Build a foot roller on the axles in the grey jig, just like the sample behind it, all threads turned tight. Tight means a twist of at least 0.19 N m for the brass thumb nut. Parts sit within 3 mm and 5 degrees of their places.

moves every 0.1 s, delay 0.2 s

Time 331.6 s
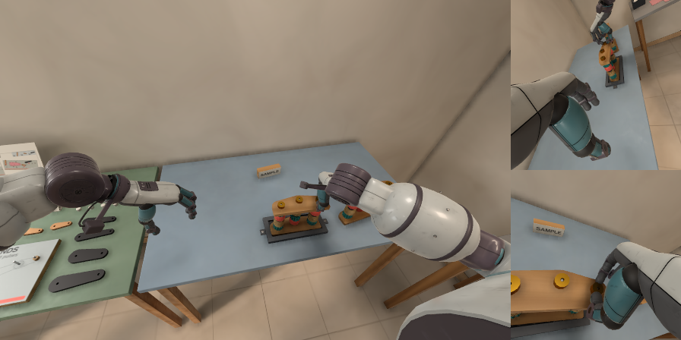C545 R562646361499600500531501595009t524538633i527579635m509556579e651606272 L446624329500600499418500443079t522492653i534393655m509392655e340558240

R500500500t501502499i500498499
R500499501500496500500t500501500i500499500e506492501
R500498501500479500500t500499500i500501500e524465497
R500497501500461500500
R501496501500454501500t500499500i500501500
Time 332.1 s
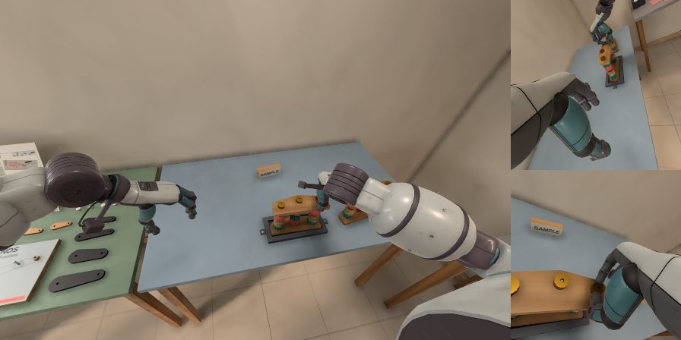C545 R562645361500600500530500595010t524537633i527579635m509556579e651605273 L446624329500600499418500443079t522492653i534393655m509392655e340558240

R500497501500454501500t500499500i500501500
R499498502500457501500t500497500i500503500
R498498502499462502500
R499499502499467502500m500500501
R500499502500469502500m500499506
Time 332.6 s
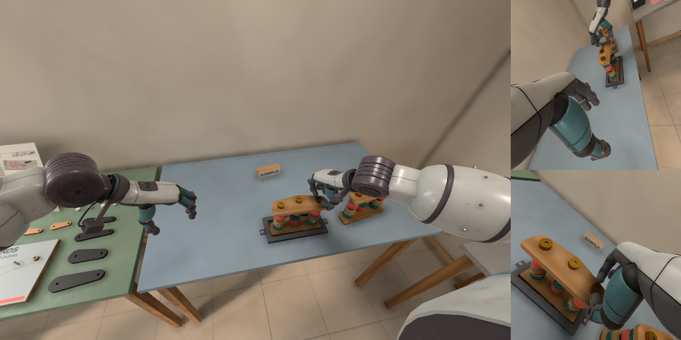C545 R562644361502600500456501590013t524536633i527581635m509556579e666572273 L446623329500600499418500443079t522492653i534393655m509392655e339558240

R501500501500469501500i499500500m500498509
R500500501499469501500m500498509
R499500501499469501500m499500507
R498500501499469501500m499500505
R498500500499465500500m500501504
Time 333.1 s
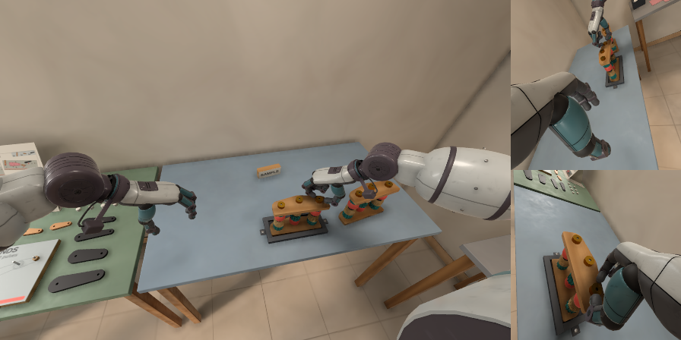C545 R562644362501600500413501550015t524534633i526583635m509554587e666565277 L446623329500600499418500443079t522492653i534393655m509392655e339558240

R498501500499458500500m500500502
R498502500499452500500t500502500i500498500
R498503500499447500500
R497504499499448499500t500505498i501495498m500500499
R497503500499467499500t499500500i500498500m500500501
